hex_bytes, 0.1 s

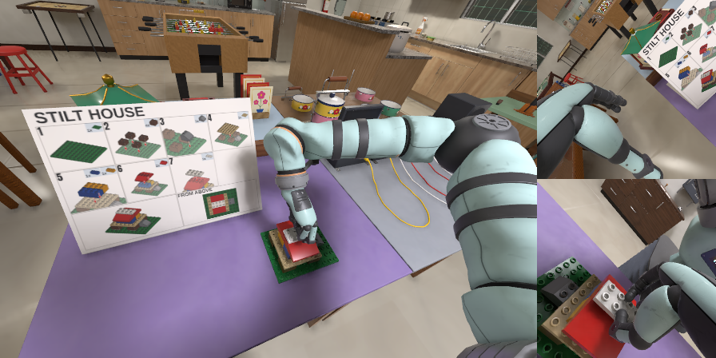R 105 382 231, 0 100 -2, 36 -2 -93, 6, tips 14 27 90, 15 53 91, 5 37 56. L -405 88 33, 0 100 0, 34 0 -94, 81, tips 13 10 103, 18 -89 104, 3 -90 105. Base. Head -21 29. Camera 1242, 7 69 72, 99 -10 0

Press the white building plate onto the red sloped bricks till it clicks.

80880380B800800800F7E800800800800800800800800800800800800800800800000800800800800800800800800800800800800800800
